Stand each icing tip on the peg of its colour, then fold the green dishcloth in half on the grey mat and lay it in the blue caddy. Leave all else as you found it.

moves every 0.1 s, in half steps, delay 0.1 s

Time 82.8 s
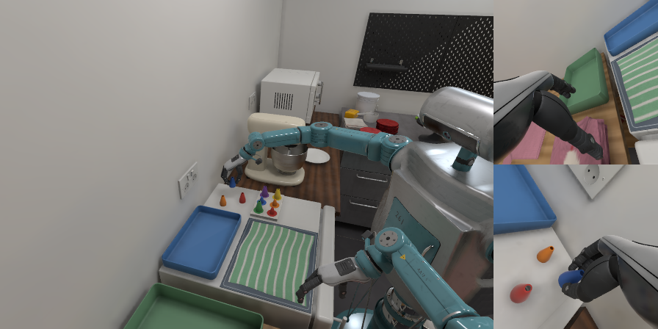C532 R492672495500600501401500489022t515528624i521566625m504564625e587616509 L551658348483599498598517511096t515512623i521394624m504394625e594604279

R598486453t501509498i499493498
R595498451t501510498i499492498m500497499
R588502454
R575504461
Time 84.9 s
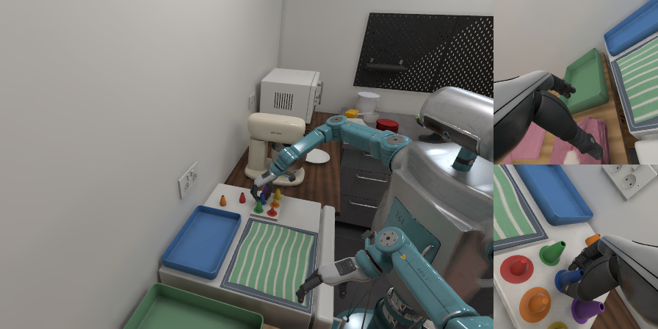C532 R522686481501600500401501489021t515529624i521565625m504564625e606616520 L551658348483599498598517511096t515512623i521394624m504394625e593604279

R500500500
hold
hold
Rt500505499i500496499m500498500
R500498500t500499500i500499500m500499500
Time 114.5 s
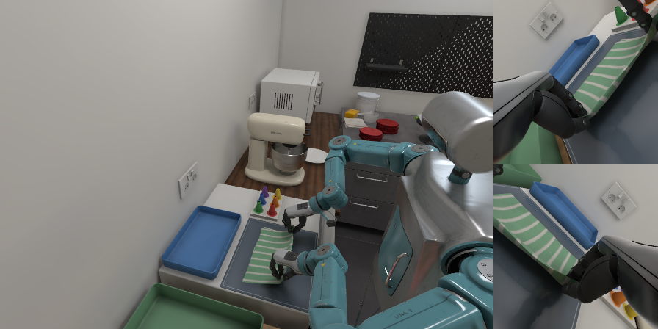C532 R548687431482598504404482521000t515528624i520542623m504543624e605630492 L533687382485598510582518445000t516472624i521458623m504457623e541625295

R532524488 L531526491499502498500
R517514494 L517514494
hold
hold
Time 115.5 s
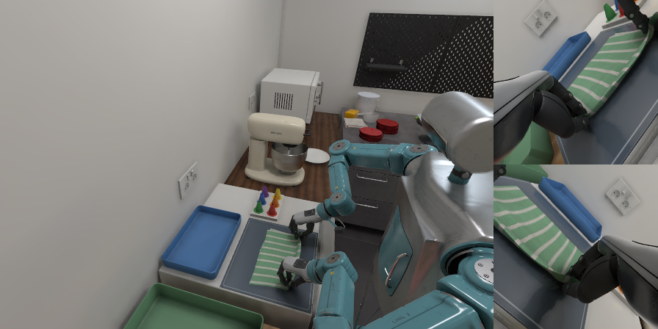C532 R553690429483598504404482521006t515529623i521548624m504551625e606633492 L538690380486599510581517444005t516470623i521452625m504449625e542628294

R507498497t500490501i500522501m500518500 L508498499i499477499
R507498497i500511500m500510500 L507498497m501489500
R506492498499500498500 L504494499499498498500m500495500
R502484499500500494500 L502484499496498495500
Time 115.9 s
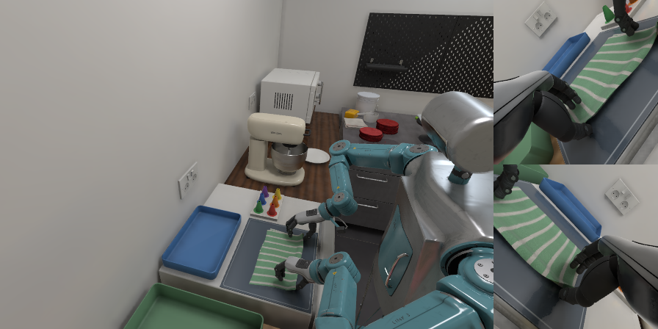C532 R555689429483599503404483521043t515518624i521576626m504575625e606633492 L539689380486599510582517445043t515483624i521424626m504424626e542628294

R500472500498500488500m500501500 L501470502493500492500
R500460500496500484500e487464505 L501460502491502488500e488458509
R500456500496500482500 L501458502491500486500
R499460498496500484500 L502462499491500486500
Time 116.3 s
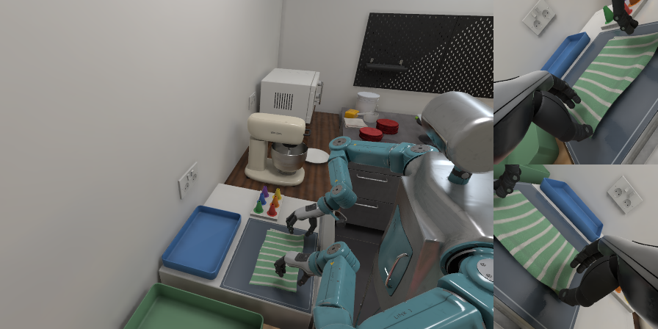C532 R555682429493600501403493521044t515517624i521576626m504576625e604627493 L540682380494600504583508444044t515483625i521424626m504423626e540621295

R500474500498500490500 L502472499
R500488500 L500486500497500497500
hold
hold
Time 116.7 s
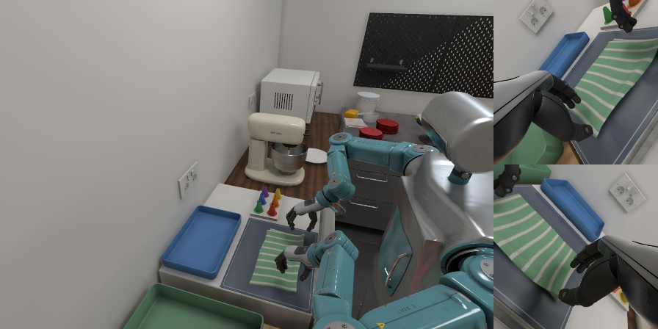C532 R555678429498600501402497521044t515517624i521576626m504576625e603625493 L540678380497600501583503444044t515483625i521424626m504423626e539618296

hold
R503522497 L503522501499502498500
R506544493499502498500 L504544500
R507554495499504498500 L504554500502504499500
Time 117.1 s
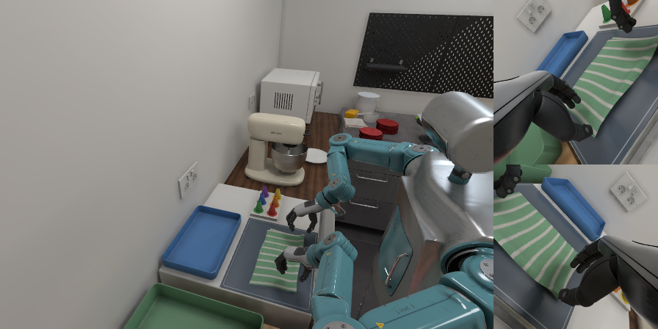C532 R556683428498600500402498522044t515517624i521576626m504576625e603628492 L541683380498600501582502443044t515483625i521424626m504423626e540621296

R503548497 L504550500502502499500
R502538499e502516493 L504540499e503518503
R502528499e500508496 L502528499
R500516500 L500514500
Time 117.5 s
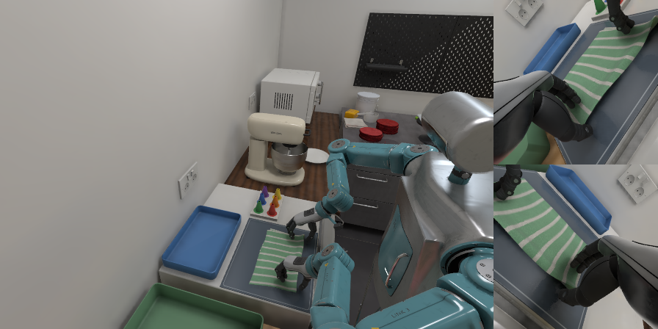C532 R556691428498600500403498523044t515517624i521576626m504576625e604632491 L541691380499600501582502442044t515483625i521424626m504423626e541625296

hold
hold
R500502500t500503500i500496499m500498500 L498504501t500496500i500503500m500503500
R496502501t500505500i500494499m500496500 L496504501t500494500i500505500m500505500
R494502502i500495500 L494504502i500505500m500505500
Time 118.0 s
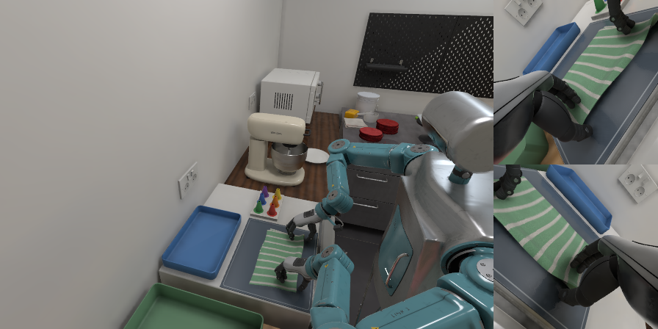C532 R556691428498600501403498523043t515518624i521575626m504575625e604632491 L541691380498600502582502442044t515483625i521424625m504424625e541625297

R494502502t500504500i500496500m500496500 L494504500i500506500m500505500
R494502502t500504500i500496500m500496500 L492504501t500494500i500506500m500505500
R494502502t500504500i500495500m500496500 L492504501t500494500i500506500m500505500
R494502502t500504500m500496500 L494504500t500494500i500506500m500505500
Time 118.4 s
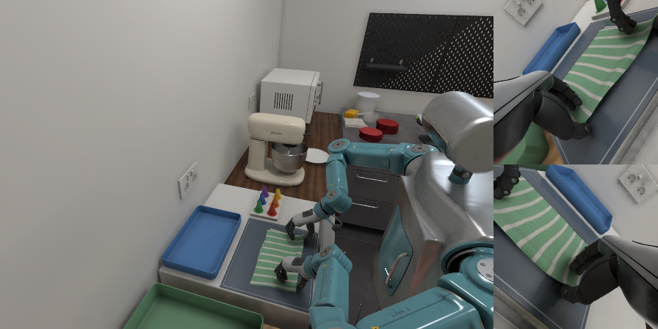C532 R555691428498600500403498523032t515523624i521568625m504570625e604631491 L540691380499600502582502442034t515480625i521431626m504431625e540625297

R494502502t500504500i500496500m500496500 L494504500t500493499i500506500m500505500
R494502502t500505500i500495500m500496501 L492504501t500492499i500507499m500505500
R494502502t500505500m500496501 L492506501t500492499i500507499m500505500
R494502502t500505500i500495500m500496500 L494504500i500506500m500505500
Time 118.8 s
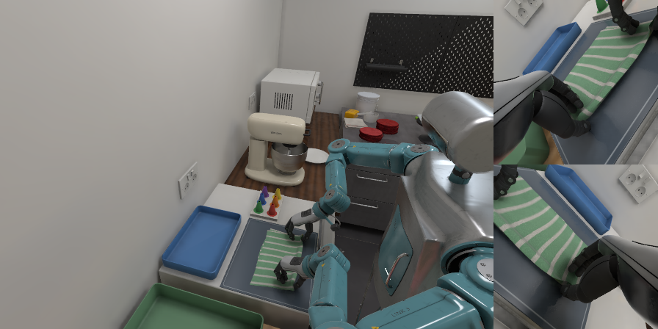C532 R554691428498600500403498523023t515526625i521563625m504566625e603631491 L539691381499600502582502442021t515473624i521438625m504437625e540625297

R494504502t500505500i500495500m500495500 L494504500t500496500i500505500m500505500
R495504504t499506500i500495500m500495500 L494504500t500496500i500505500m500505500
R495504504t499507499i500495500 Lt500496500i500506500m500505500
Rt499509499i500494500m500495500 L497504499t500495500i500506500m500505500
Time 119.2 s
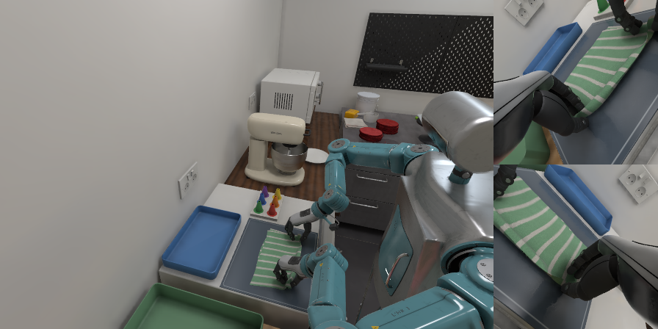C532 R553691428498600500403498523017t516528625i522558626m504561625e603631491 L538691381498600502582502442010t515468624i521443626m504443625e540625297

Rt499509499i500494500m500495500 Lt500495500i500507499m500505500
Rt500504499i500493499m500495500 L499506498t500495500i500508498m500505500
Ri499493499m500495500 Lt500494500i500503499m500506500
Ri499494499m500494500 Lt500496499i499503499m500501499
